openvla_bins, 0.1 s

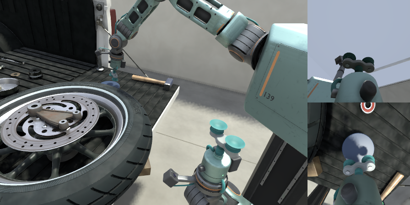R -206 -129 1061, -22 82 53, -41 -57 71, 40. L 129 53 366, 9 -85 -52, 33 52 -79, 40. Camera 592, 9 -84 -53

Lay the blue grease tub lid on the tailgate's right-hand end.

125 129 127 127 132 122 255 128 128 128 128 128 128 255
